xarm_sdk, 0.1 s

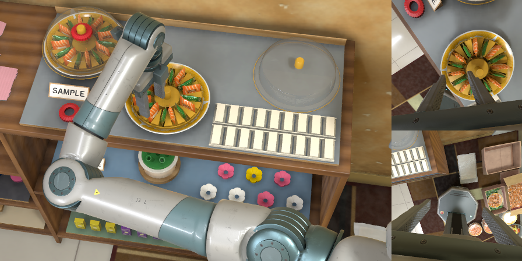R 356 64 1145, 0 0 -100, 0 -100 0, 128. L 335 673 921, 0 0 -100, 100 -6 0, 54. Base. Camera -352 167 2213, 44 25 -86, 47 -88 -1
right.set_servo_cartesian([356.1, 64.3, 1145.1, 179.9, 0.2, 0.0])
right.set_gripper_position(850)
left.set_servo_cartesian([335.5, 673.1, 921.3, -179.9, -0.2, 86.4])
left.set_gripper_position(357)
base.move(0.0, 0.0, 0.0)

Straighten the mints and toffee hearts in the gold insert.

right.set_servo_cartesian([356.5, 64.7, 1144.9, 179.9, 0.2, 0.0])
left.set_servo_cartesian([335.4, 671.8, 920.2, -180.2, -0.1, 87.7])
